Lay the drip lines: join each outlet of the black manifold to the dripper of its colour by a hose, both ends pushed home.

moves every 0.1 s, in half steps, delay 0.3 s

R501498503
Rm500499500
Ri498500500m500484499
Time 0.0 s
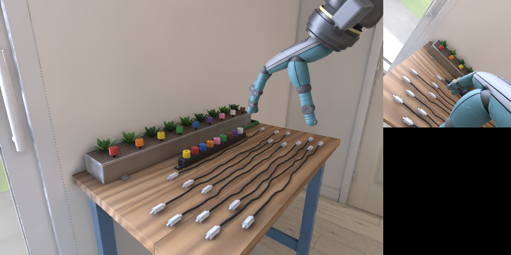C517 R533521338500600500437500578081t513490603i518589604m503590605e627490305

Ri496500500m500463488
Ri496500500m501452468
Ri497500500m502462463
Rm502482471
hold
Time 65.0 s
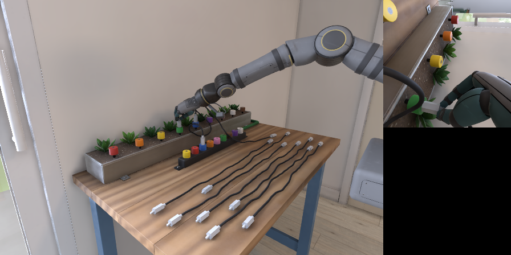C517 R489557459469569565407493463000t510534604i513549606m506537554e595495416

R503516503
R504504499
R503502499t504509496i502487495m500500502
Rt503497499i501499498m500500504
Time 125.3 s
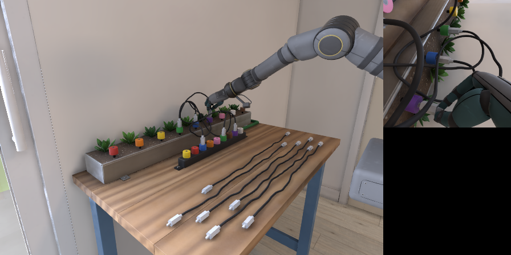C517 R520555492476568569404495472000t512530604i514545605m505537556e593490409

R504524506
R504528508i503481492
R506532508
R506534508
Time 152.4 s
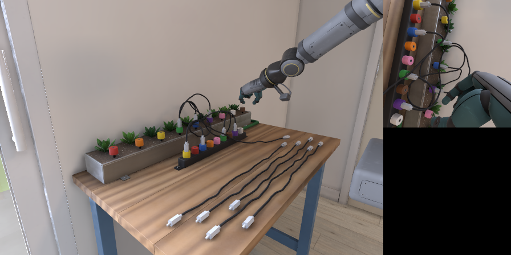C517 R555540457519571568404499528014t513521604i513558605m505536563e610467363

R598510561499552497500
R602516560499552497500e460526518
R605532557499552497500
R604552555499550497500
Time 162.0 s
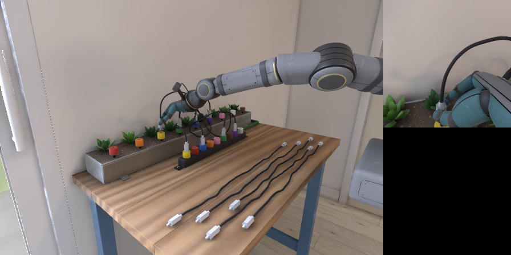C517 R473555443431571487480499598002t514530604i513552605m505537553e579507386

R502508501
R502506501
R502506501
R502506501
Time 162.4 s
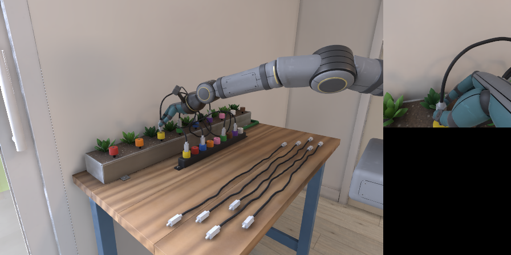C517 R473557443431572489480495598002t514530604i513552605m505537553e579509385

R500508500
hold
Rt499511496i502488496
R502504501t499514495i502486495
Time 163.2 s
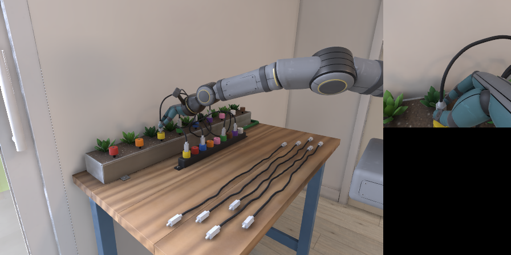C517 R473558443431572490480495598002t515531604i513552605m505537553e578509384

R500506500t502531483i506469483
R500508500t502532482i507469482
R501512498
R501514498
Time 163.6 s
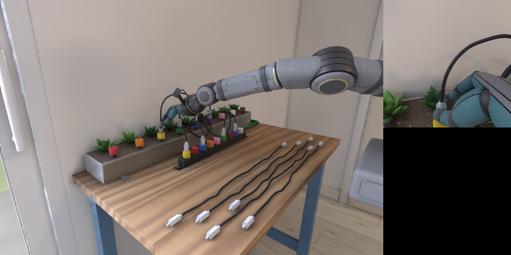C517 R473558443431572490480495598000t515531604i513551605m505537553e578509384

R499516496
R499518496499500497500
R499520496
R499522496
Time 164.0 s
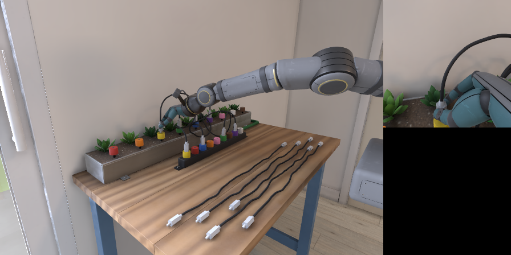C517 R473559443431571490480495598000t515532604i513551605m505537553e578509384

hold
hold
hold
R502508501
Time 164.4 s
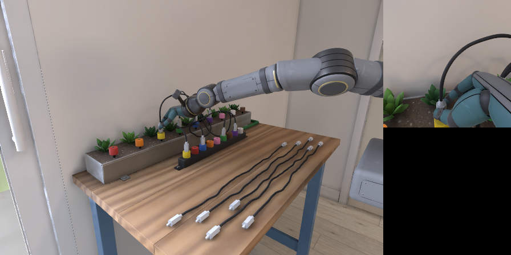C517 R473559443431572490480494598000t515532604i513551605m505537553e578510384

R501500503t500524488i505475488
R501498504t500509497i502491497
R501500503t500499500i500501500
Ri500501500
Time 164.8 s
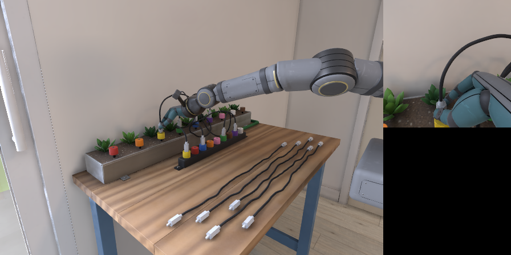C517 R473559443431572490480495598000t515532604i513551605m505537553e578510384

Rt500498500i500501500
Rt500498500i500501500
Rt500497500i500502500
Ri500503500
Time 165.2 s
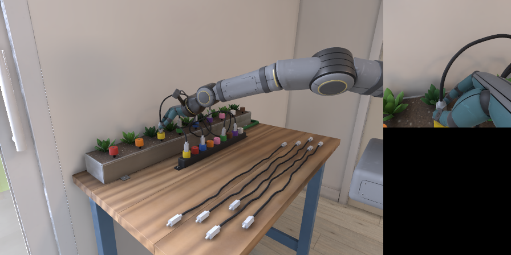C517 R473559443432572489480495598004t515530604i513554605m505537553e578510384

Rt500497500i500501500m500500501
R501498503t499497500m500499505
Rt499497500i500499500m500498506
R501490503t498498500m500499506
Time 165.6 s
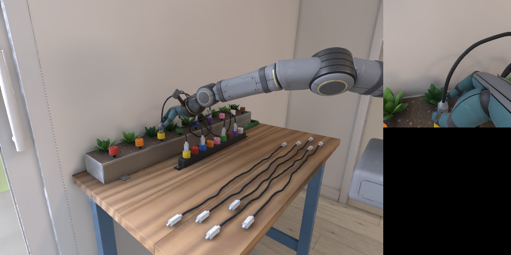C517 R473559443432572489480496598008t515527604i513556605m505537553e578510384

R501482504m500499503
R501476504t499499500m500500502
R501474504m500500502
R501480504
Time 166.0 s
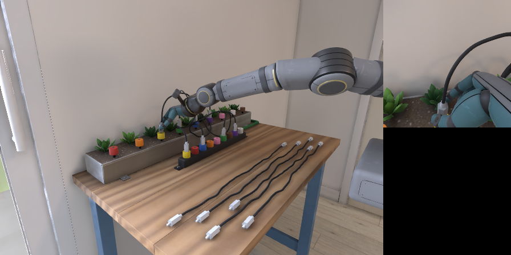C517 R473559443432572489480496598009t514524604i513556605m505536559e578510384

hold
Rm500501501
Rm500501501
hold
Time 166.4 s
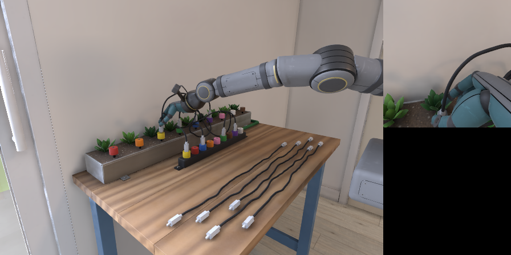C517 R473555444432572489480496598010t513524604i513556605m505536561e579508385

hold
Rm500500501
hold
R504500501
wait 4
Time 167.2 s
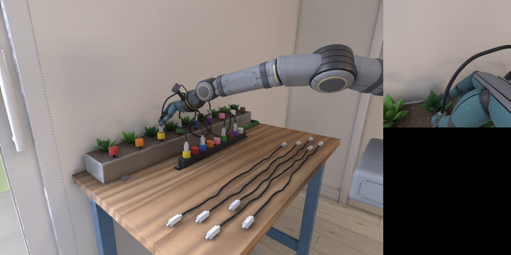C517 R473555444432572489480496598010t513524604i513556605m506536562e579508385

R504498499
R509498499t500501501i500498500
Rt500503500i500495500
Rt500504500
Rt500505500i500495500
Ri500495500
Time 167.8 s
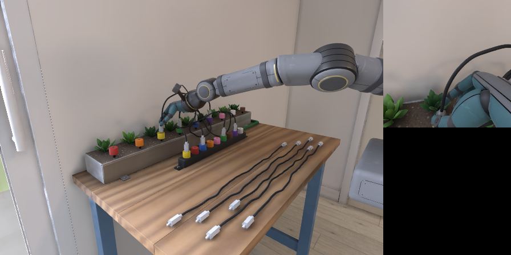C517 R474555443432572489480496598010t513524604i513555605m506536562e579507384

Rt499504500i500495500
Rt500504500i501495500
Rt499504500i500499500
R502500501t500504499i501495498
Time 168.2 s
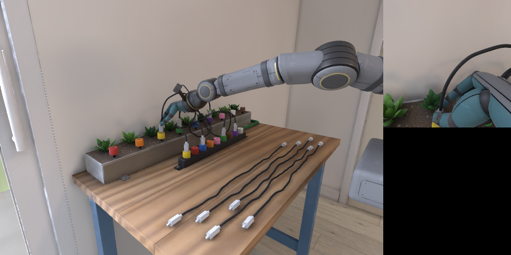C517 R474555443432572489480496598002t513528604i513549606m506536562e579506384

Rt501510497i502488496m500500498
Rt501515494i503483493m500500497
Rt501516494i503482493
Rm500500497
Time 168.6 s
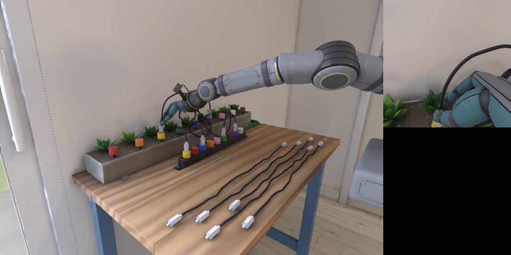C517 R474555443432572489480496598000t513530605i513547606m506536562e579506384

R497500503m500500497
R494502504t501513495i502486494
R494504504t501508497i501491497m500500497
R497506503t501510497i501489496
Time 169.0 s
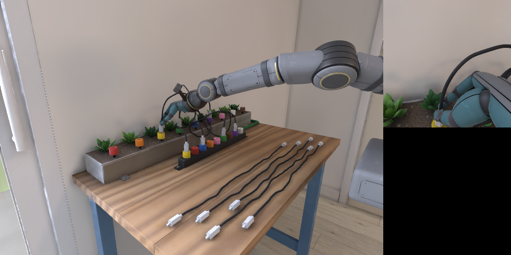C517 R474555443432572489480496598000t513531605i514546606m506536559e579506384

R499510504t501513496i502488495m500500497
R499514502t501515495i502486494
R500518500500500500500t501516494i503484493m500500498
R500520500t501518493i503483492m500501498
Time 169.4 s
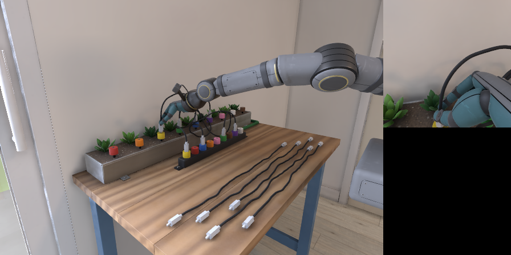C517 R473555443432572489480495598000t513530605i514545606m506537556e579508385

R500524500t501519493i503482492
R498526499i503482492
R498528499
R498530499
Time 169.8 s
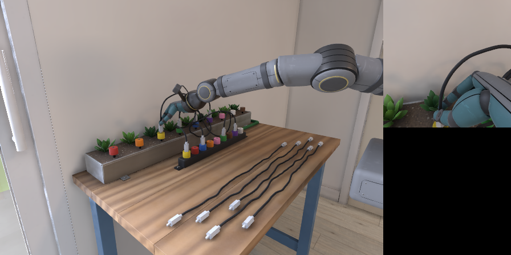C517 R473555443431572490480495598000t514530605i515545605m506537553e579508384

R500534500
R500536500
R500538500
hold
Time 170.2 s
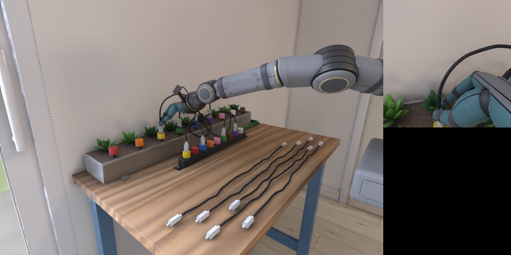C517 R473556443430571490480494598000t515530605i515545606m506538553e579508384

hold
hold
R499514502
R501502504t500518493
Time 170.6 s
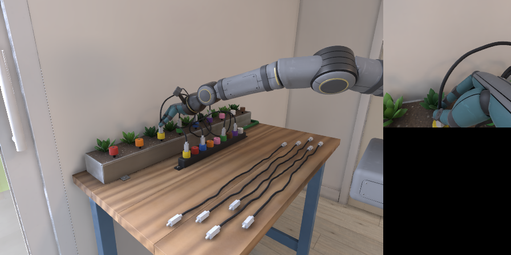C517 R473557444430571490480494598000t515531605i515545606m506538553e578509385

R501500504t499511495i501489495m500500502
R501500504t498500499i499502499m500499506
Rt498492500i498511500m500500507
Rt498490500i498512500
Rt499490500i499512500m500500504
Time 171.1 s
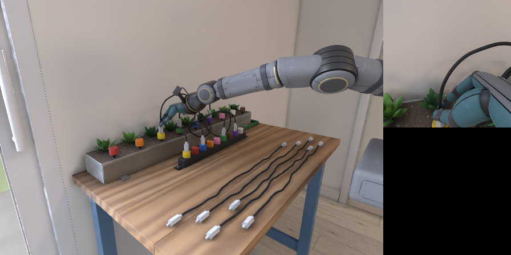C517 R473557444431572490480495598000t514531604i514546606m506537554e579508385

Ri500505500m500499503
Rt500498500i500501500
R504496501t500501500
R516484503
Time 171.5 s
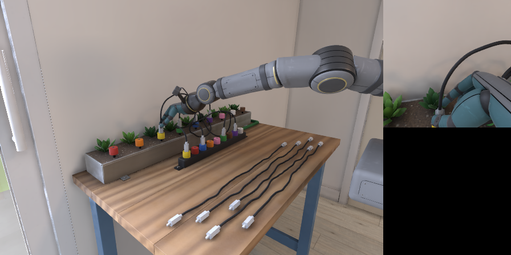C517 R473557444432572489480495598012t513522604i513556605m506537560e579508385

R530468506e511456480
R547446505e520426477
R558426503e533406478
R565404497501500498500
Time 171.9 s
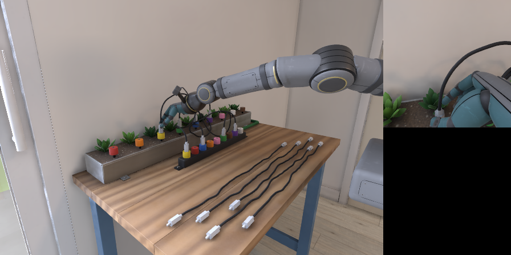C517 R474556444432572490480495598014t513521604i513558605m506536562e579506384

R567390489501498496500
R570382480503494486500
R577388473503490478500
R596420474505488468500
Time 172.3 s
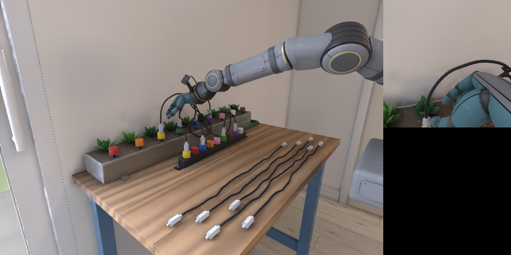C517 R482545444432572490480495598013t513521604i513558605m506536562e585491380

R613460479507486462500
R625500488509484456500
R625524492511482455500
R620536497512480453500
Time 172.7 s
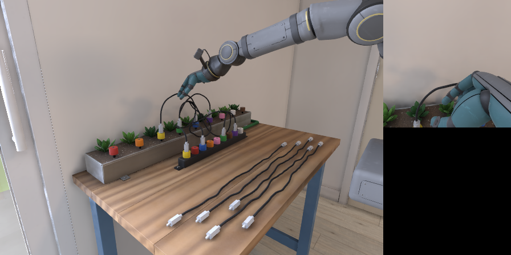C517 R493530441438578489476495597013t513521604i513558605m506536562e592480376

R614540499514480452500
R611538504514480452500
R607534509516482453500
R604528519516482453500
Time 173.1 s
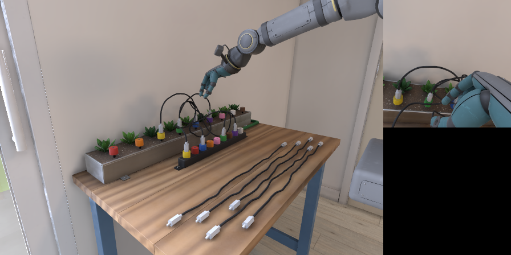C517 R514532439461592489465496593013t513521604i513558605m506536562e604470373

R599522526517482455500
R593518536519482456500
R589514543521482457500
R585512548521482457500
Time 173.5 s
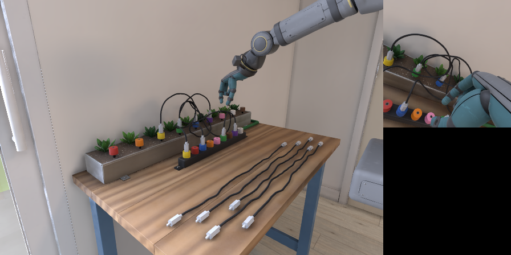C517 R529537440483598494456498590013t513521604i513558605m506536562e607467371

R584512552523482457500e494502494
R586512553523482457500e492504491
R589512554525482458500
R596512552527482458500
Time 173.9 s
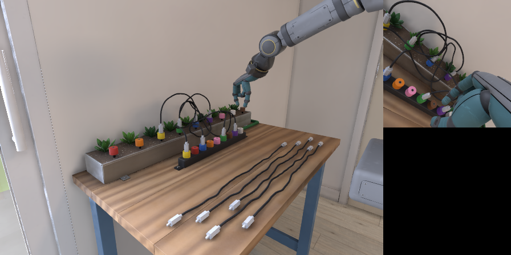C517 R546540447508599506446500584013t513521604i513558605m506536562e609466371

R601516550526482460500
R607530545528482461500
R609550540528484461500
R602576529529484464500
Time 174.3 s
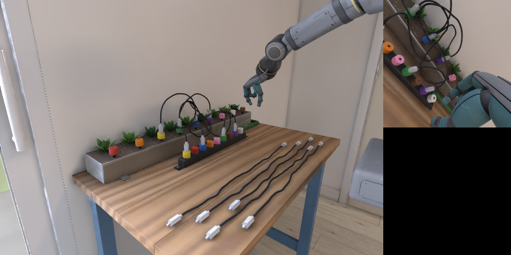C517 R560542456529594521438502578013t513521604i513558605m506536562e609466369

R592598517528486467500
R576616505524486472500
R566626499520488477500
R555622500514492484500
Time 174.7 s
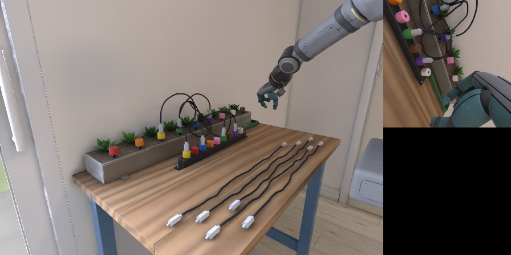C517 R577549462544582537432503573013t513521604i513558605m506536562e603472364

R546612503
R534594505
R526576505
R516550503
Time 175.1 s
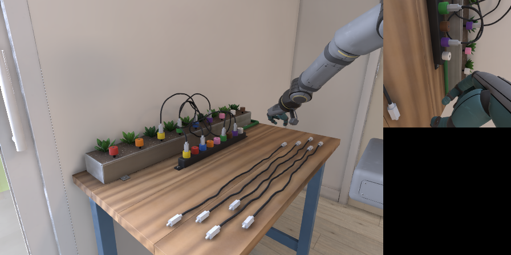C517 R587567463550571549428504569013t513521604i513558605m506536562e590488360

hold
hold
hold
hold
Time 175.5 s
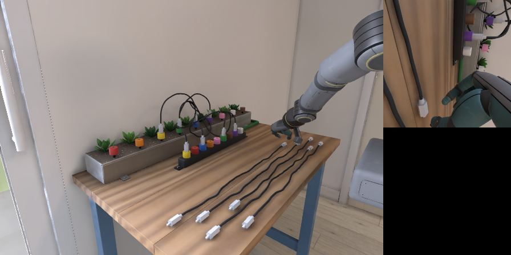C517 R591578463551570550428504569013t513521604i513558605m506536562e586495361

hold
hold
R499500502
hold
R497498501
R499498502
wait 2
R502510505
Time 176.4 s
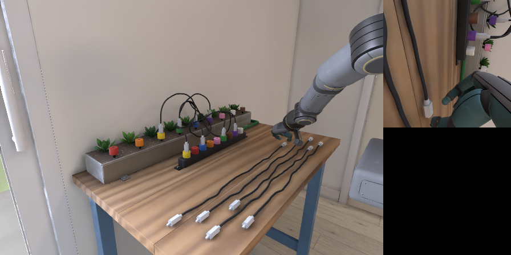C517 R591580463551571549428504569013t513521604i513558605m506536562e585496362

R504522508
R504532508
R504536508
R502534505
R503528503
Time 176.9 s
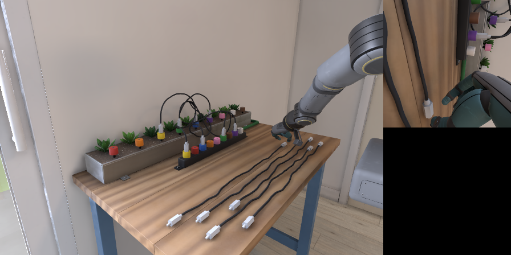C517 R591581464551571549428504569013t513521604i513558605m506536562e584498362

R502518501
R502510501
hold
Rt500504500i501495500
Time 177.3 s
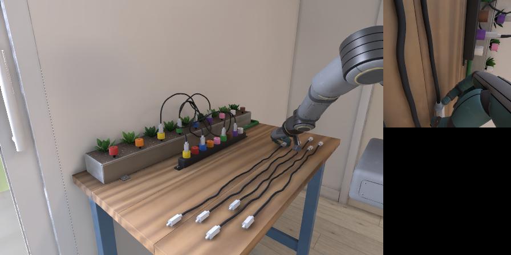C517 R591586464551570549428504569013t513521604i513558605m506536562e582502363

hold
Rt500504500
Rt500504500i501494500
Ri501493500
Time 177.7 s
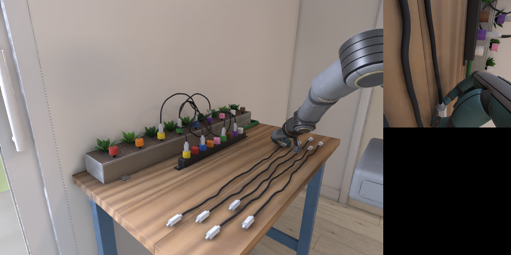C517 R591586464550570550428503569013t513522604i512558605m506536562e582503363

Rt500503500
Rt500504500i501491499
Ri502490499
Rt500504500i502489499
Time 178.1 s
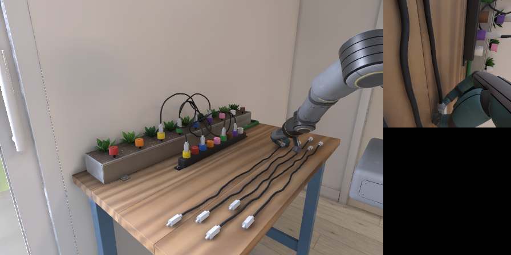C517 R591586464550570550428502569007t513527604i512556606m506536562e582503363

Rt500505498i502487496
Rt502517493i505476490m500500498
Rt503528486i507466482m500500497
Rt504529484i508464479
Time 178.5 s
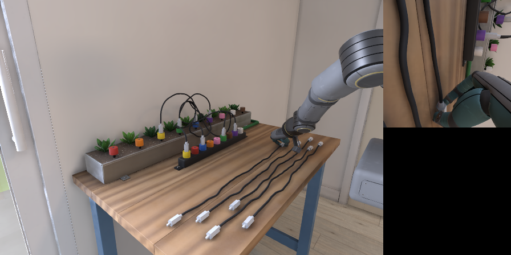C517 R591586464550570550428502569004t513529605i512554607m506536562e582503363

Rm500500497
Rt503527486i508465480m500500497
hold
Rm500500497
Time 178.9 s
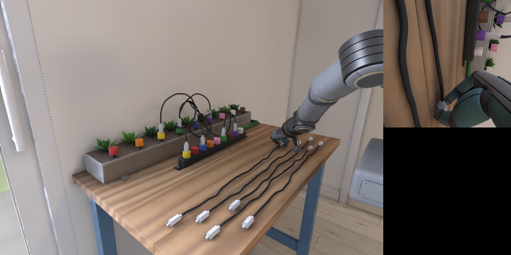C517 R591586465550570550427502569000t514532603i513553606m506536560e582503363

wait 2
R504488499t502525487i507466482m500500498
R504466501t502523489i507468484
R501432504495504502500t501522490i506469485m500501498
R496404507493508508500t500516493i504476490
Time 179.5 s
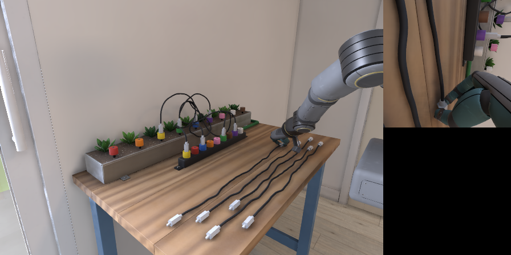C517 R591586465550570550428503569000t514532603i513553606m506536555e582502363

R494386513486516516500t499509497i503484495m500501498
R490378518480524523500t499512496i502483494
R487380525476530528500t500516494i502482493
R483386530474532531500t500515494i502485494
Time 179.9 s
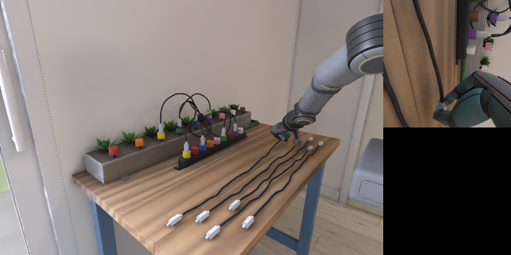C517 R591578465550572548428503570001t514530604i513551606m506537553e586494364

R478396533476532532500t500513495i502488495
R475404536478532535500t500512496i501488496
R470414538479532535500
R467422540481532538500i502488496m500500501
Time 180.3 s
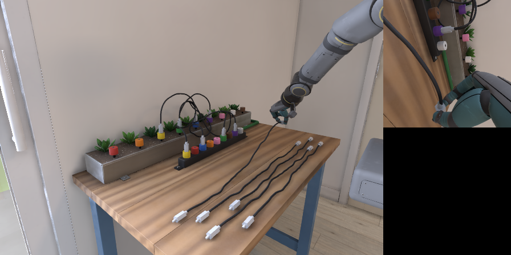C517 R588558467544584530440503580003t514528604i514550606m506538552e603470373

R465432541483532538500
R462442542484532539500
R460454541486532540500
R458466543486532540500
